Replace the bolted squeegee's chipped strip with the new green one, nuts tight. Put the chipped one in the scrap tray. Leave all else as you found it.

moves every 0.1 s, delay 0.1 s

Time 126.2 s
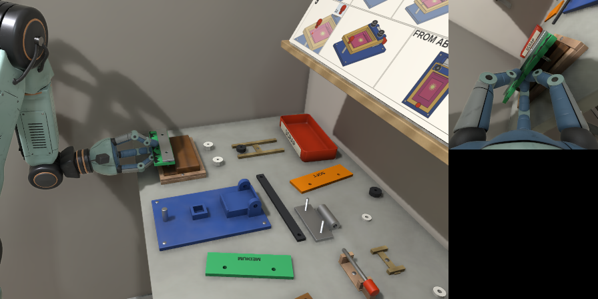C532 R457619441596495527505600502004t500488645i506507643m493507643e410539401

R506497502499500505500
R508497502497501509500
R509497502496501513500
R509497502495500516500
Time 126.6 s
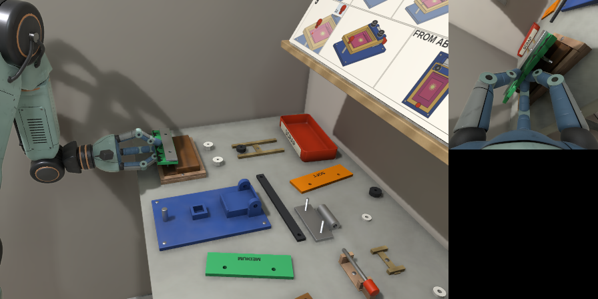C532 R459619442596506526494600498004t500488645i506507643m493507643e411533392

R508497502495499517500
R506497502495500517500
R505496502494500517500
R504496501495500517500t500515492i489486491m510488491
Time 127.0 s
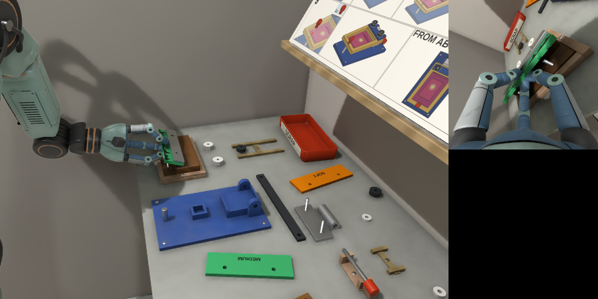C532 R463618443592529525472596493004t500488645i506507643m493507643e412527379

R504495501495500516500
R504494501495500515500
R504494501495500516500
R504495501496500515500
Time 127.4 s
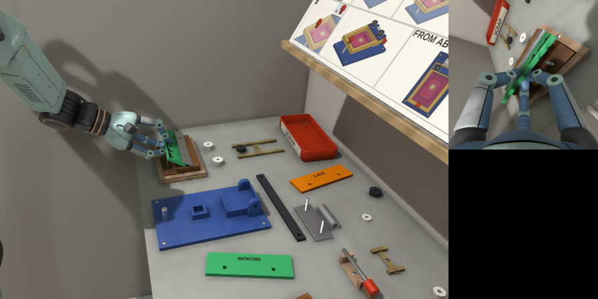C532 R464617443581555522447584485004t500488645i505507644m493506643e411522364

R503495501497499513500
R502496500497499510500
R501497500497500507500
R499499500
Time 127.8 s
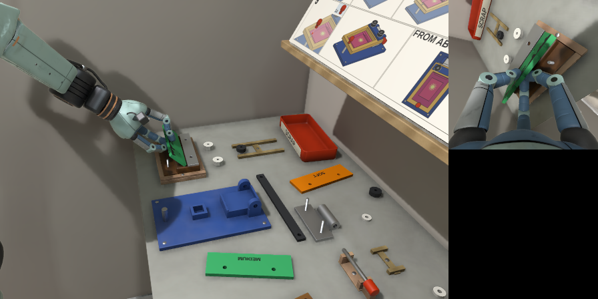C532 R465615443569570520433572481004t500488645i505506644m493506643e410522360

R497500499500500501500
R495500498
R495500498
R495500499i491486491
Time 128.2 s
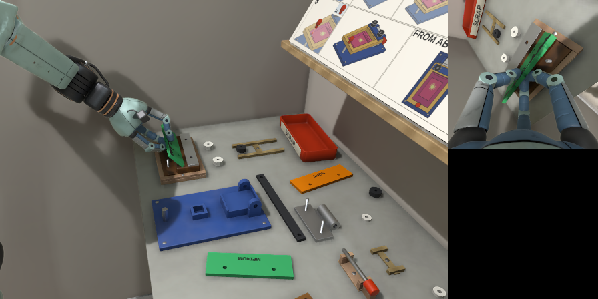C532 R464615443568571519432570481004t500488645i505506644m493506643e410521359

R495499499
R497498499
R498498499
hold
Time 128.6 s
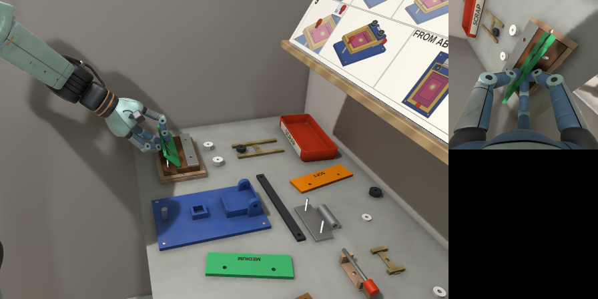C532 R462615443568571519432570481004t500488645i505506644m493506643e410521358

hold
hold
R504491501500500498500
R510483503501500496500
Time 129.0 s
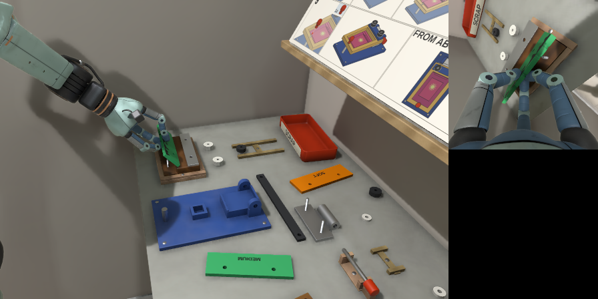C532 R462613443569570519432571481004t500488645i505506644m493506643e409521358

R523486508502501496500
R536493512501501496500
R544498515500501496500i491485491m509488492
R547499516501502497500
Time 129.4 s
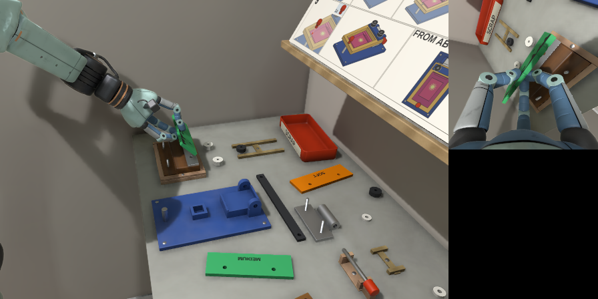C532 R477609447573566519436575483004t500488645i505506644m493506643e411522363

R547500516501502497500
R547500516501501497500
R547501516501501497500
R548501516501502497500
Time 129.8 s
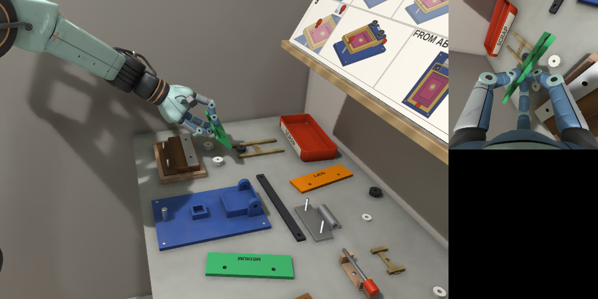C532 R495609453575564518438577485004t500488645i505506644m493506643e415525371

R548501516501502497500
R548501516501501497500
R548500516501501497500
R548500516501501497500
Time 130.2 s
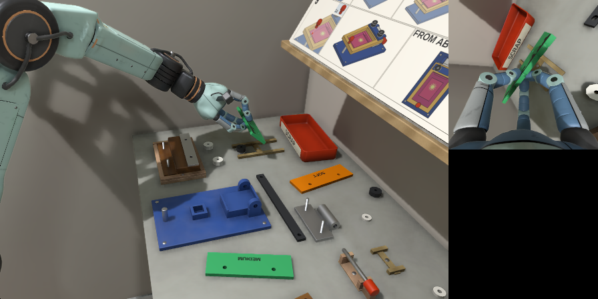C532 R517610459578561517441579487004t500488645i505506644m493506643e424532381

R547501516501502497500
R545500516501502497500
R541500514501501497500
R534501511501500497500
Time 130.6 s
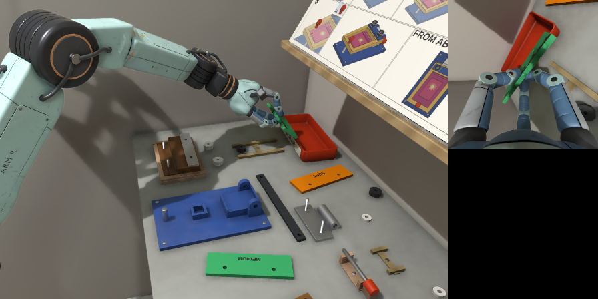C532 R539610466580558515443582489004t500488645i505506644m493506643e436544392

R525500509
R519500507500501498500
R510500503
R503500501
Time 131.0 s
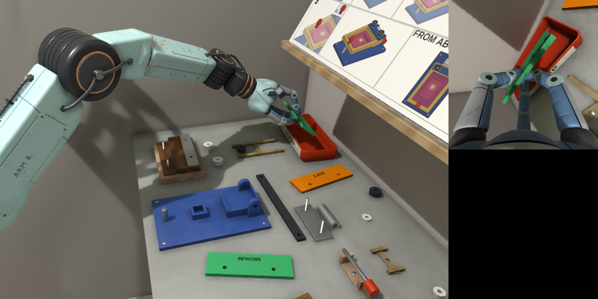C532 R547611469582556514445583490004t500488645i505506644m493506643e441550396

R500499501
hold
R501500500t500516491i492485492m508488493
R507502501500500502500
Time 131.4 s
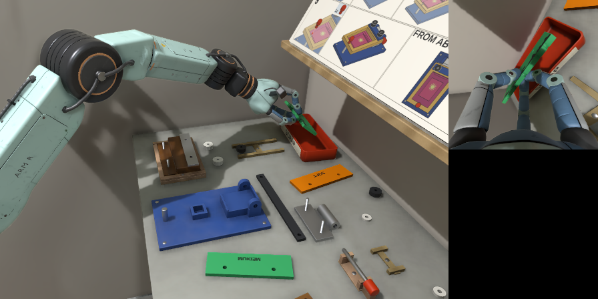C532 R548610469582556514445583490004t500488645i505506644m493506643e441551396

R514505502500500504500
R516510503499500506500
R515513502498501507500
R511516502498501509500
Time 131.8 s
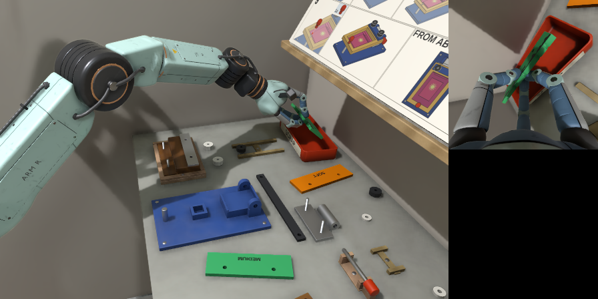C532 R554615469577563513438578489004t500488645i505506644m493506643e446558399

R507518502498500510500
R504515501499499508500
R503511500499499506500
hold
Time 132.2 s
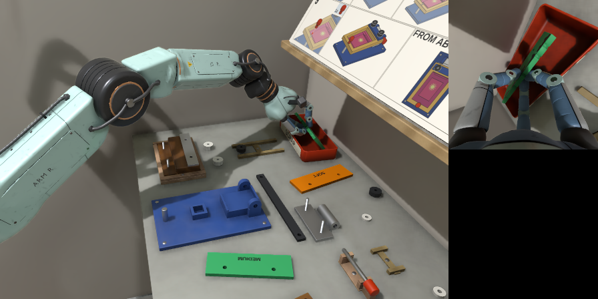C532 R556621470569571512430570488004t500488645i505506644m493506643e450564401

R500502500500500501500
hold
hold
Rt500512493i492492494m507493495
Rt500504498i498496498m502497498
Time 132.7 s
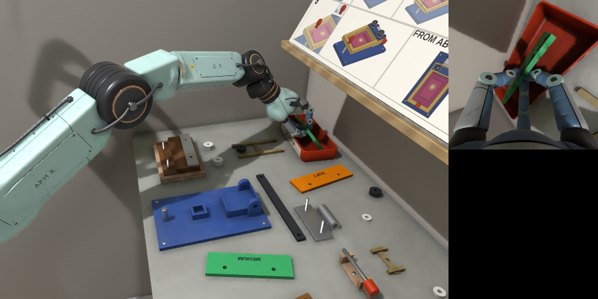C532 R556622470567573512428569487004t500488645i505506644m493506643e451566401

Rt500499500i501500500m499500500
R499499500t500497500i503501500m497501500
R496497499t500495500i504502500m496502500
R492495498500500499500t500492500i512505501m489505502
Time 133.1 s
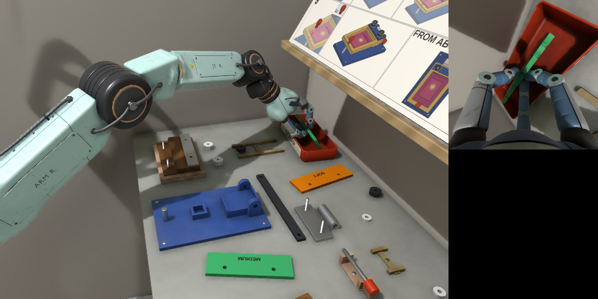C532 R556622470567573512428569487008t500485646i507507644m491507643e451566401

R490490498501500497500t500492501i515505502
R492483499501500495500t500495501i510503502m492503503
R493480499501500494500
R494480499501500494500
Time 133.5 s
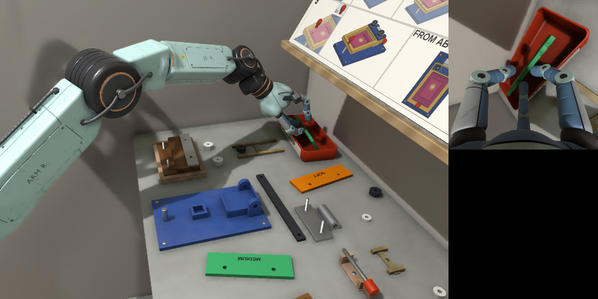C532 R552616469571569513432573488029t500477647i520512646m482511646e448559399

R496487499
R499496500
R501501500500500500500
hold
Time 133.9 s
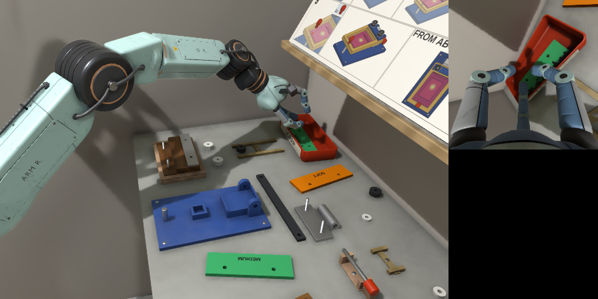C532 R551612469574566513435575489030t500477647i520512646m481511646e445555398

R499500499501500500500t500494500i505503500m494503500
R495500493505504503500t500483500i515509500m484509500
R491499486509509506500
R486498478515515508500
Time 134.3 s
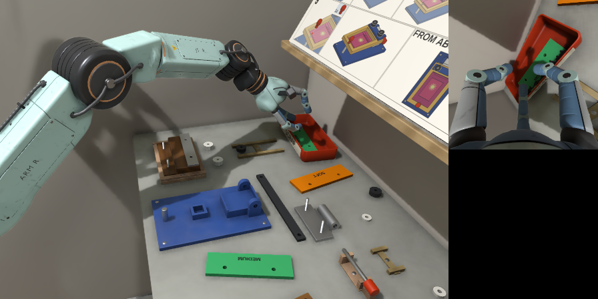C532 R549611466573567513432573498055t500464647i530518646m470518647e444552395

R481499472519520510500
R477499467522524512500
R476499465524527513500
R475498464525528513500
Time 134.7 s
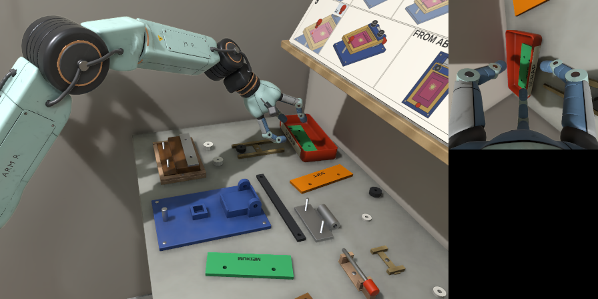C532 R539611453566574513430555545065t500460647i535521646m465520647e437541386

R475497464525530513500
R476497465524531512500
R477497466524531511500
R478496466524532511500
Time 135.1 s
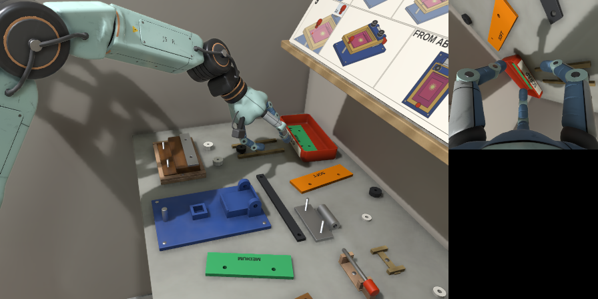C532 R528610437560579514455519588065t500460647i535521646m465520647e428531374

R479495466523532511500
R481495467523533510500
R481495466523534509500
R482495466523534508500
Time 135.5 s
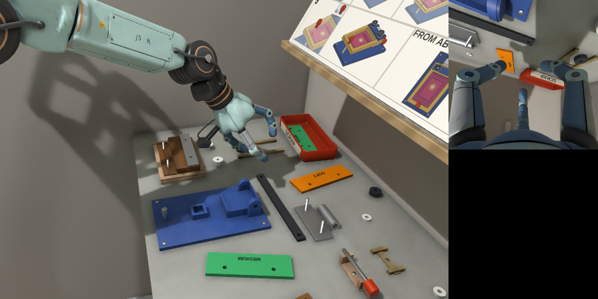C532 R520608425556582514497485599065t500460647i535521646m465520647e420526367

R483494466523534508500
R484494467522533508500
R485494466522534507500
R486495465522535506500
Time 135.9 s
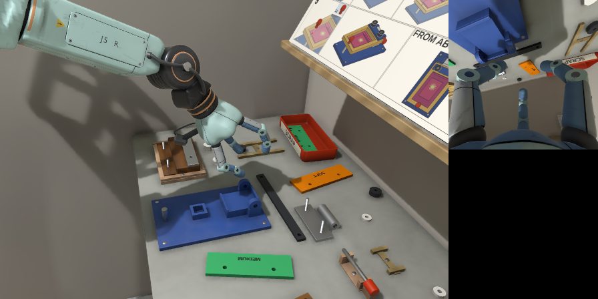C532 R512605410555582515547455576065t500460647i535521646m465520647e409521358

R488497464522535506500
R492501465520535506500
R497504465520536506500
R502508466519536506500
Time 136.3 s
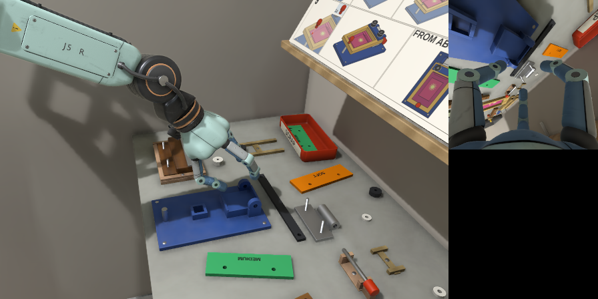C532 R507605392556582512581443515065t500460647i535521646m465520647e397519353

R506512466518536506500
R510516466518536506500
R512519465517536505500
R512518467516535504500
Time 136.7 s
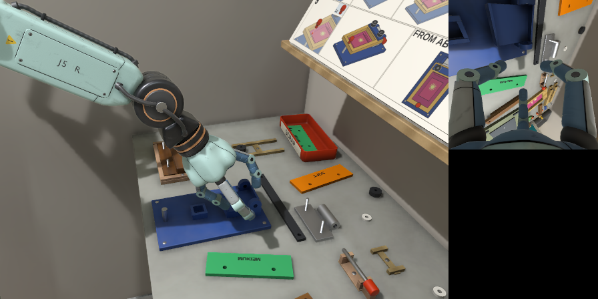C532 R510610378554584506579452462065t500460647i535521646m465520647e398519355

R510516470514532504500
R508515473512528503500
R506513477510524502500
R505510482508519501500
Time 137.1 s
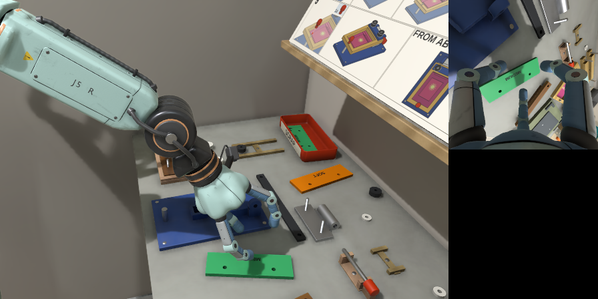C532 R514618365551586500554468422065t500460647i535521646m465520647e405520358

R504508486506514501500
R502504492503507500500
R500500497501503500500
hold
